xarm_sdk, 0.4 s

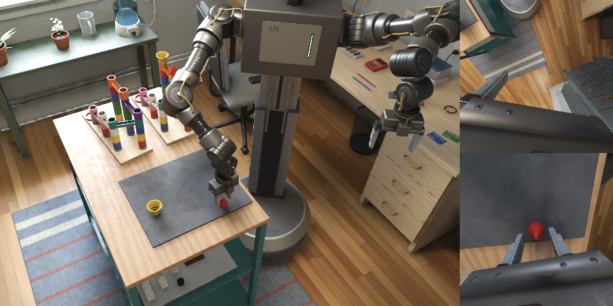R 482 -193 53, 0 0 -100, -69 73 0, 50. L 539 329 476, 1 0 -100, 0 100 0, 110. Base. Camera 1524 -93 1368, -70 -6 -71, -11 99 3
right.set_servo_cartesian([481.8, -192.6, 53.1, -180.0, 0.1, -136.5])
right.set_gripper_position(384)
left.set_servo_cartesian([538.6, 328.9, 476.4, 179.8, 0.6, 179.8])
left.set_gripper_position(850)
base.move(0.0, 0.0, 0.0)

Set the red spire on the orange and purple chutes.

right.set_servo_cartesian([481.4, -192.6, 33.7, -179.9, 0.2, -136.5])
left.set_servo_cartesian([538.8, 329.0, 476.3, 179.8, 0.6, 179.8])
